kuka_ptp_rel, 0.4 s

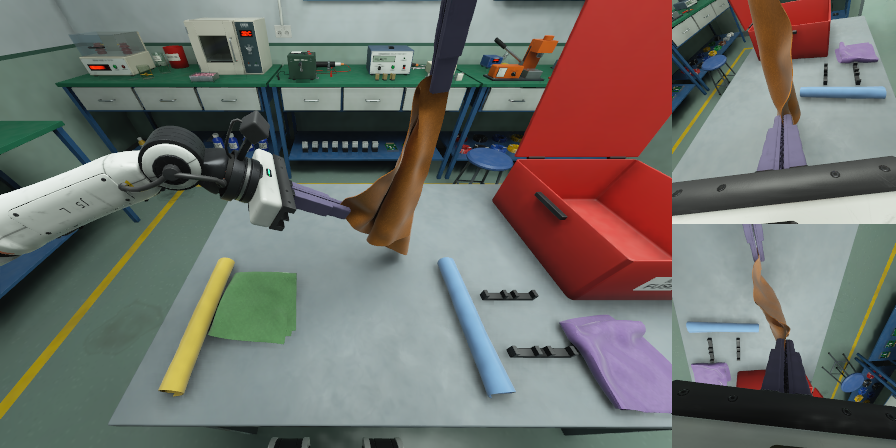R joints 139 18 -104 72 -65 104 -38, 497 -137 1230, 26 -16 -95, 96 -2 27, 2. L joints 74 47 -69 117 -91 47 -9, 469 -9 1024, 27 -78 -56, -96 -28 -7, 2. Torso joints 332. Base. Head 0 45. Camera 151 0 1303, 71 0 -71, 0 -100 0

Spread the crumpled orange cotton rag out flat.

R: PTP_REL {A1 -0.35, A2 4.07, A3 0.46, A4 2.37, A5 0.79, A6 0.09, A7 -0.95}
R: GRIP(0.2)
L: PTP_REL {A1 6.06, A2 -2.53, A3 1.38, A4 -5.96, A5 9.10, A6 11.56, A7 -7.18}
L: GRIP(3.0)
